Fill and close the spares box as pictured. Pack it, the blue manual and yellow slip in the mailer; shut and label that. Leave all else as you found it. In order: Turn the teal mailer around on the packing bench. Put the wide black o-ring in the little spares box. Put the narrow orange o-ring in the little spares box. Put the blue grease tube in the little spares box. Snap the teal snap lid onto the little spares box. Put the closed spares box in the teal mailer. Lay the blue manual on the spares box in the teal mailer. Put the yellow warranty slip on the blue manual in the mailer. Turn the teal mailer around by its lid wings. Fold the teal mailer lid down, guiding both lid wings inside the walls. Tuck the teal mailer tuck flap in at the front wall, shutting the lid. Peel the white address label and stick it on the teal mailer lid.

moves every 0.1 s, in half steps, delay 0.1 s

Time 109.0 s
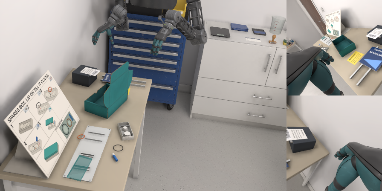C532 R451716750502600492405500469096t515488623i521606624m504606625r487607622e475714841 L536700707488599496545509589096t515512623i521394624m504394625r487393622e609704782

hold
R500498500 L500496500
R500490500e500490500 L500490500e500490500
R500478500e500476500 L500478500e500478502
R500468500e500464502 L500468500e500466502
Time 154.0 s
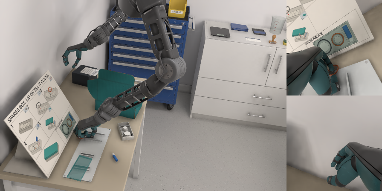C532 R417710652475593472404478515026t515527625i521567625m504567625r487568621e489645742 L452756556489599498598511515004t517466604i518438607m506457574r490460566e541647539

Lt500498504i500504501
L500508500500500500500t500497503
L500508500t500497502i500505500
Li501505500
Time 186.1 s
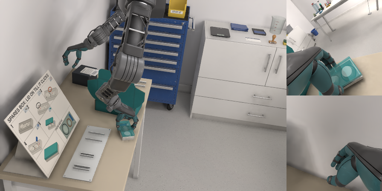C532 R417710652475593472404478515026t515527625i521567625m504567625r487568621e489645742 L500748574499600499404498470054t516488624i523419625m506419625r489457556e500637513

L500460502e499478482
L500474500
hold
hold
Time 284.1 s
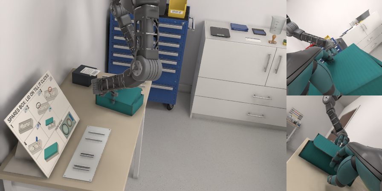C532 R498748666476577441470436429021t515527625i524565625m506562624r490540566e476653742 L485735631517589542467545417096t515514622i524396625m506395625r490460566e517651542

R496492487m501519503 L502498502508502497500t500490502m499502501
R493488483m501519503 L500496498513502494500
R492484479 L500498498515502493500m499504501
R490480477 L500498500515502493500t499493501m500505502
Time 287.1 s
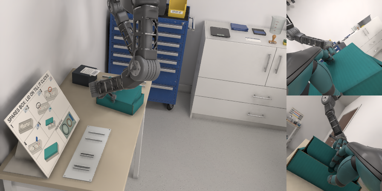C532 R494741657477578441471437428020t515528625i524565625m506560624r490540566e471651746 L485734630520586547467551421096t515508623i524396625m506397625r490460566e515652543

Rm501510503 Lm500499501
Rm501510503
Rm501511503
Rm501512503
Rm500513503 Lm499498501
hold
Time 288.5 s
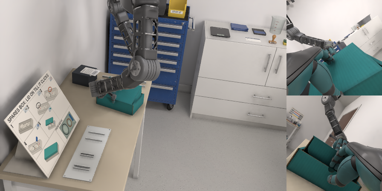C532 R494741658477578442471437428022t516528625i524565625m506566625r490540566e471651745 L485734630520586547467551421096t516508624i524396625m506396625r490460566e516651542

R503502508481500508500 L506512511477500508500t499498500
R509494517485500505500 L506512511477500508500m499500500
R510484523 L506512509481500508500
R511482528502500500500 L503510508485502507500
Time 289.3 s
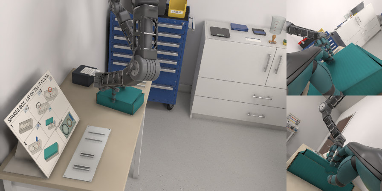C532 R498737666474572436473431433025t515528625i524565625m507572627r490540566e473649749 L486737632512595528463530412096t515506624i524396625m506395625r490460566e516651541

R505476517506500497500m500497499 L501508504487500506500
R505478517506500499500 L503506504487500506500t501499501
R507480517504500499500 L503506506487500504500m500503501
R504486511
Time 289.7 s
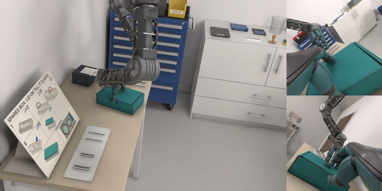C532 R499732670475576439472435430022t515528625i524565625m506566625r490540566e471645754 L486739632508598519462521410095t515506624i524396625m506395625r490460566e515651542

L500502502496500501500t501499500
R500500498500500500500
R500500498 Lt500499500
hold
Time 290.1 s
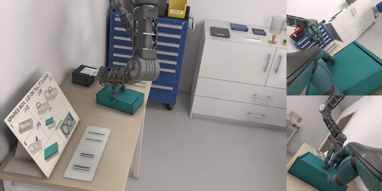C532 R500730671476576440472435429022t515528625i524565625m506566625r490540566e471643756 L486739633507599515462517409095t516507624i524396625m506396625r490460566e515651542

hold
Lm500501501
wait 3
R490466510503500495500t500494500i500506500m500505500 L499474492
R479438518t500482500i500518500m500517500 L496452489
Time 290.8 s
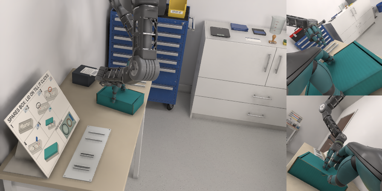C532 R500729671476576440471436429023t515528625i524565625m506566625r490540566e471643756 L486739632507599515462517409095t516507624i524396625m507397626r490460566e515651542

R481452516504500497500t500476500i499523500m500521501 L495462493t499502500m500499499e489482474
R494484503500500498500i500518500m500518500 Lt499503500e476488480
L499498496500500500500e471492485
R476492500502504498500t500514500i500490500m500488500 L493492507502494502500t500486501i500512501m500511500e483492487
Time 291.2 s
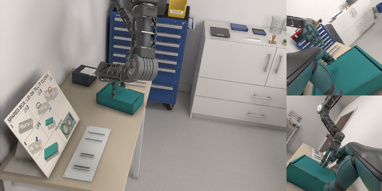C532 R497721673478578442469438428069t515505625i524589626m506588626r490540566e468636763 L485732631507599515462516409096t515509624i524396625m507396625r490460566e513648537

R433476502506508491500t500512500i500490500m500488500 L486474521509482504500t500486500m500512500
R403466503510512488500t500511499i500490499m500488499e461446533 L479468532514474508500t500489500i500511500m500512500
R399462504510516490500t500510499i500488499m500487499e465444533 L479472538514468508500t500491499i500508499m500512500
R401462504507518495500t500509500i500488500 L477480541516466507500t500487500i500509499m500512500
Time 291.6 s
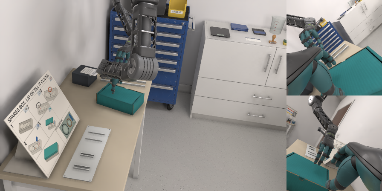C532 R482716674479582447461444427045t515517624i524578625m506576625r490540566e463629767 L482727636500598522475521406070t515495624i524410626m506410625r490460566e513647535

R401460506504522499500t500509500i500490500m500495500 L479488540518466507500t500487500i500510500m500512500
R399460504502522502500t500502500m500497500 L479494538517466505500t500489500i500512500m500512500
R401460506499522504500t499503500 L480498536515464503500t500491500i500512500m500511500
R402462508495522507500t500504499i499497499m500497499r500500499 L480502534515464503500t500498500i500505500m500505500
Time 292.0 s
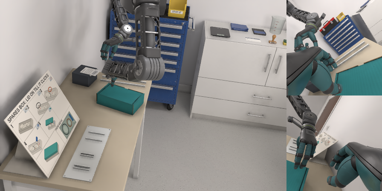C532 R460707675472584453449446433026t515526624i524566625m506567625r490540566e459618773 L477724645490594532498532405040t515480624i524424626m506426625r490460566e520648538

R402462510491520506500t500502500i500499500m500499500r499500500 L482502534517464505500t500498500i500505500m500504500
R425470510491514506500t500505499i500497500m500497500r500500499 L479502532515464503500i500501500m500501500
R462486505494508503500t500499501i500502501m500501501r500500501 L481502532514464501500t501490498i499506499m500506498r500500499
Ri500501500 L483502531515464503500t500497499i500502499m500502499r500500501
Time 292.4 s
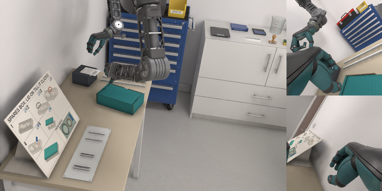C532 R442700677463580453444441442019t515530624i524564625m506564625r490540565e457612776 L471725653478590538523543413032t515477624i524429625m506431625r490460566e526650543

Rm500502500 L481502530513464504500t501490498i500506499m500505499r500500498
R500500500 L479500532513464502500t499503501i501499501m500498501r500500501
L484498535513464502500m500497501
L484498533511464504500e508516543
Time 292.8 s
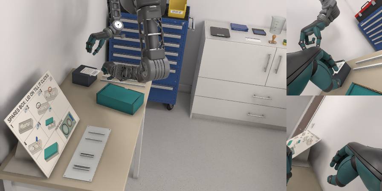C532 R442700677463580453443440443023t515527625i524566625m506566625r490540566e457612776 L467725659466585540544552427023t515471624i524433625m506433625r490460565e526653549

L486500535511464504500i500499500
L486504537511464506500t500501500
L489508541511464506500
L488514543511462506500
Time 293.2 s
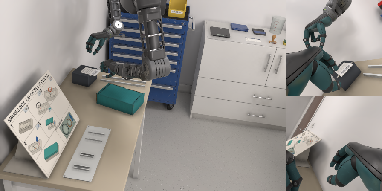C532 R442700677463580453443440443023t515527625i524566625m506566625r490540566e457612776 L463725667453581536560559446029t515475624i524431626m506431625r490460566e528657560

L490522545510462508500
L496532547508464511500
L499540549508466511500
L502536542506474509500
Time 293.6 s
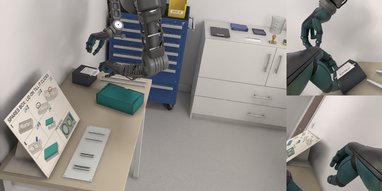C532 R442700677463580453443440443023t515527625i524566625m506566625r490540566e457612776 L461731676439575527567567468029t515475624i524431625m506431625r490460566e528660579

L500520522503486506500
hold
hold
hold
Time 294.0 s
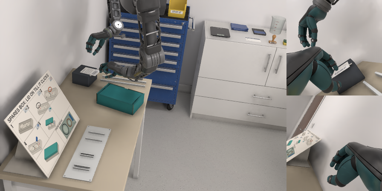C532 R442700677463580453443440443023t515527625i524566625m506566625r490540566e457612776 L461735680434572523568570477029t515475624i524431625m506431625r490460566e524660594

L482504511500502498500t500498500i500502500m500501500
L463510521500504498500t501494499i499504499m500503499r500500498e462504517
L456508524500504498500t500497500i500502500m500501500r500500499e451504519
L461508519498504498500t500501500i500499500r500500501e459502518
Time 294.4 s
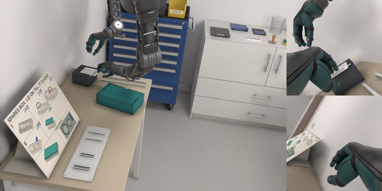C532 R442700677463580453443440443023t515527625i524566625m506566625r490540566e457612776 L456736683435572524568569475023t515472624i523434625m506433625r490460565e520661596

L468506514r500500501
L472504511i500499500
L483502505
hold
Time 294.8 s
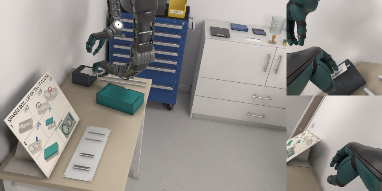C532 R442700677463580453443440443023t515527625i524566625m506566625r490540566e457612776 L449737686436573524568569474026t515474624i524432625m506432625r490460566e513661600

hold
Lt500496500i500505500m500504500
hold
Lt500496500i500505500m500505500
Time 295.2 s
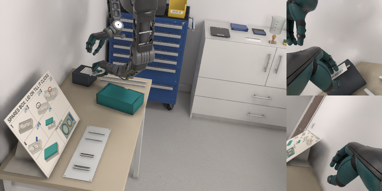C532 R442700677463580453443440443023t515527625i524566625m506566625r490540566e457612776 L449737686436573524568569474022t515472624i524435625m506434625r490460566e513661600

Lt500497500i500505500m500505500
Lt500497500i500505500m500505500
Lt500497500i500505500m500505500
Lt500497500i500505500m499500500
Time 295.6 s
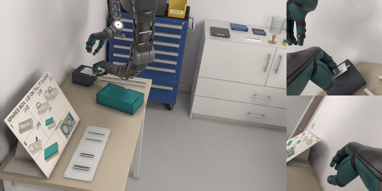C532 R442700677463580453443440443023t515527625i524566625m506566625r490540566e457612776 L449737686436573524568569474013t515468624i524441626m506440625r490460566e513661600

Lt500497500i500506500m500499500
Lt500496501i500500499
Lt500496500i499500499
Lt500494500
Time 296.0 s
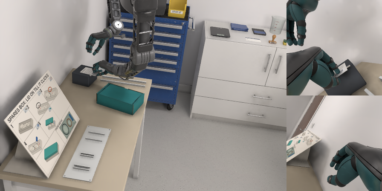C532 R442700677463580453443440443023t515527625i524566625m506566625r490540566e457612776 L449737686436573524568569474010t515466625i524442626m506439625r490460566e513661600

Lt500493500
Lt500495498i500502499m500502499
Lt501492496i499505498m500505498r500500498
Lr500500497
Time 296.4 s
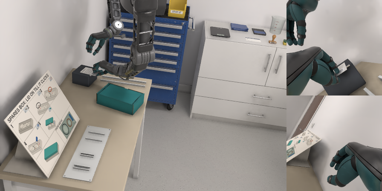C532 R442700677463580453443440443023t515527625i524566625m506566625r490540566e457612776 L450737686436573524568569474008t515463625i524441625m507439625r490460566e513661600

Lt501493498r500500497
Lt501495499r500500497
hold
Lt501494499i499505499r500499498
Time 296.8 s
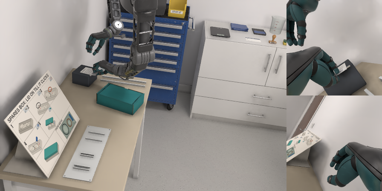C532 R442700677463580453443440443023t515527625i524566625m506566625r490540566e457612776 L449737686436573525568569474005t515462624i523442625m507440625r490459562e513661600

Lt501493498m499505499r500499498
L500502500t501491497i499506498m499505498r500499498
L508492497t501490497m499505498r500499498
L515482493t502490496i499507497m500506497r500499498e515504473
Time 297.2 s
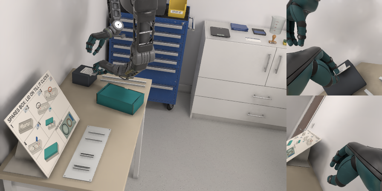C532 R442700677463580453443440443023t515527625i524566625m506566625r490540566e457612776 L449736686436572525567569474003t515460623i523443625m506441625r490458560e513661600

L525476491t501492497i499508497m500505498r500499498e520504466
L531474490i499507498r500499498
L523472492
L521472494r500500499
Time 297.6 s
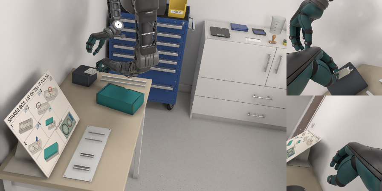C532 R442700677463580453443440443023t515527625i524566625m506566625r490540566e457612776 L454731684436573524568568474000t515457622i523446624m506444624r490457557e518661594

L525468493
L531464490
L534460488
L537458489
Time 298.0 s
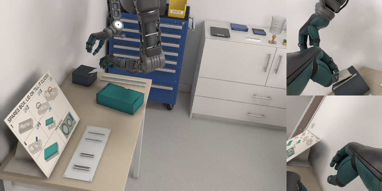C532 R442700677463580453443440443023t515527625i524566625m506566625r490540566e457612776 L460724683436573524568568473000t515457623i523446624m506444624r490457556e524661588

L537456489
L535458490e527492471
L523476492
L506492497
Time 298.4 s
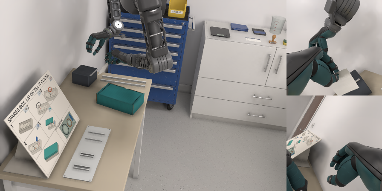C532 R442700677463580453443440443023t515527625i524566625m506566625r490540566e457612776 L468715680436573525568568473000t515457623i523446624m506444624r490457556e532659581

hold
Lt500493498r500500499
L503500493502500502500
L523502457506506501500
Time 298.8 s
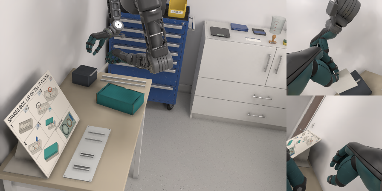C532 R442700677463580453443440443023t515527625i524566625m506566625r490540566e457612776 L468714680436573525568569474000t515457623i523446624m506444624r490457556e533659580

L542504417508512501500
L552504395508514501500
L552502397507510503500e501472396
L555500401504502509500e503472416
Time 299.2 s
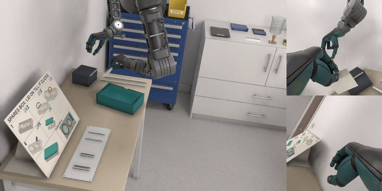C532 R442700677463580453443440443023t515527625i524566625m506566625r490540566e457612776 L477715663438571534565570472000t515457623i523446625m506444624r490457555e534656563

L557500402503496514500e509470437
L560500406501492516500e516472454
L557502412499488516500e519476468
L537502446498490511500
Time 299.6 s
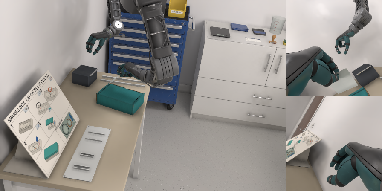C532 R442700677463580453443440443023t515527625i524566625m506566625r490540566e457612776 L489714642430564532559577475000t515457623i523446625m506444624r490457555e536649548

L513500483499496504500
L498500500
hold
L500504500
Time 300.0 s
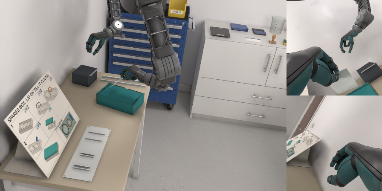C532 R442700677463580453443440443023t515527625i524566625m506566625r490540566e457612776 L492714637427562530557579476000t515457623i523446625m506444624r490457555e538648546

L498518498t499493498i499506498m500504499
L495532495
L497538492
L501538494t499492497i499507498m500505498
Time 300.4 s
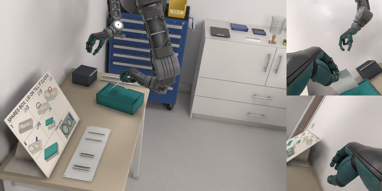C532 R442700677463580453443440443023t515527625i524566625m506566625r490540566e457612776 L491719636427562530557579476000t515457623i523447625m506444624r490457555e537649548

L505534495
L509528496
L511526496t500490497m499505498
L513526496
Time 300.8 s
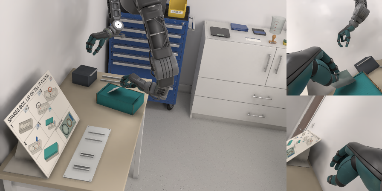C532 R442700677463580453443440443023t515527625i524566625m506566625r490540566e457612776 L493726635427562530557579476000t515457624i524448625m507445624r490457555e536651552

L513526496
L511526496
L509526496
L508526497500500498500t500492497i499505498
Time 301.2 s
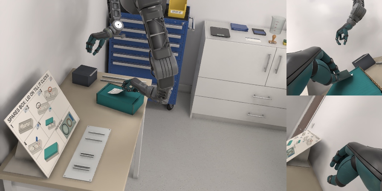C532 R442700677463580453443440443023t515527625i524566625m506566625r490540566e457612776 L495732634427562530557579476000t514457624i524447625m506445625r490457555e536653556

L502516500495500485500t500497499i500502499m500502499
L496504501489500472500t500501500i500499500m500499500e507482460
L494496499486500466500t500502500i500497500m500497500
L492496501483500464500t500501500i500499500m500499500
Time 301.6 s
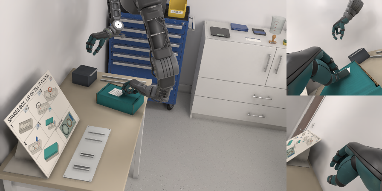C532 R442700677463580453443440443023t515527625i524566625m506566625r490540566e457612776 L496735634436573526567569473000t514458624i524446625m506444625r490457555e537652554

L492496503485500464500t500502500i500498500m500498500
L492498503486500466500t500504500i500497500m500499500
L491498504486500466500t500504500m500499500
L491498504485500464500t500506500i500497500m500499500r500501502e514486489
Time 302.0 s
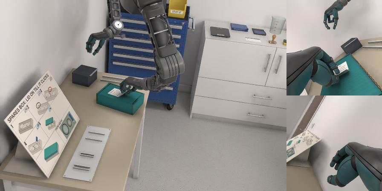C532 R442700677463580453443440443023t515527625i524566625m506566625r490540566e457612776 L495735634458589517582545466003t514461624i524444625m506442625r490457555e541647547

L491498504485500464500t501506500i500498500r500501505e511490494
L491500504486500466500t501507500i500497500m500498500r500503506
L492502503486500468500r500502506
L492504503486500468500t500505500i500497500m500497500r500501505
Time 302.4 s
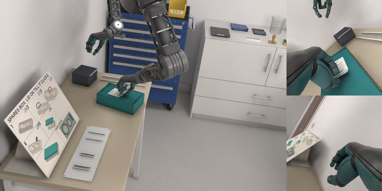C532 R442700677463580453443440443023t515527625i524566625m506566625r490540566e457612776 L494735635482598507591519463013t515468624i524440625m506440625r490459561e544645546

L492506501486500466500r500500504
L492506501486500466500t500503501i500498501m500498501
L492506501486500466500
L494506503488500468500i500499500
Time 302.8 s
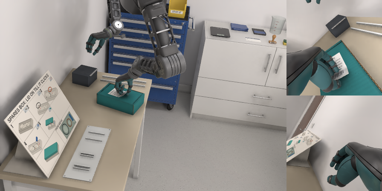C532 R442700677463580453443440443023t515527625i524566625m506566625r490540566e457612776 L493736635507600497592492462021t515473625i524438625m506438625r490460566e541647549

L498506500492500479500t500498500
Lt500496499
Lt500495499m501499500
Lt500495499m501499500
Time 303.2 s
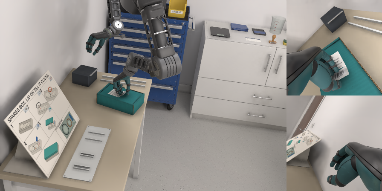C532 R442700677463580453443440443023t515527625i524566625m506566625r490540566e457612776 L492736635519598492590480463021t515473625i524438625m506438625r490460566e538650551

Lt500498499i500496501m501496500
L506506497i500495501m500495500
L508504497500500502500t500502500i500492501m500492501
L509504496t500504500i500491501m500493501
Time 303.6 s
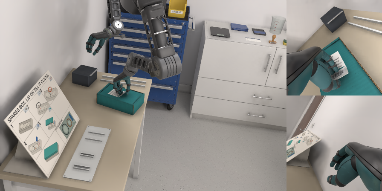C532 R442700677463580453443440443023t515527625i524566625m506566625r490540566e457612776 L493736635519598492590480462020t515471624i523436625m507434625r490460566e538650551

L511504494500500502500t500508501i500488501m500491501
L511504494500500502500t500509501i500488501m500491501
L509504494t500507500i500487500m500490500
L506506497500498502500t500504500i501488500m500492501
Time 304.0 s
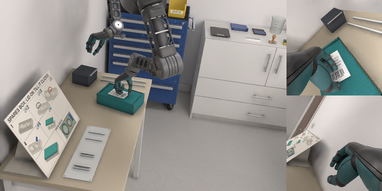C532 R442700677463580453443440443023t515527625i524566625m506566625r490540566e457612776 L495736635517598493591482462035t515478624i523429625m506427625r490460566e539649550

L506504497501498504500t500502500
L504494497501500504500
L498486498501500508500m500497501
L492488501507500517500i500504500m500502500
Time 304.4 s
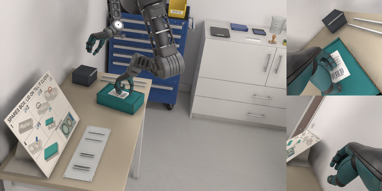C532 R442700677463580453443440443023t515527625i524566625m506566625r490540566e457612776 L495735634514599494591485462046t515481624i524418625m506420626r490460566e540648549

L491496504511500524500i500507500m500505500
L494500503508500519500i500507500
Lm500503500
hold
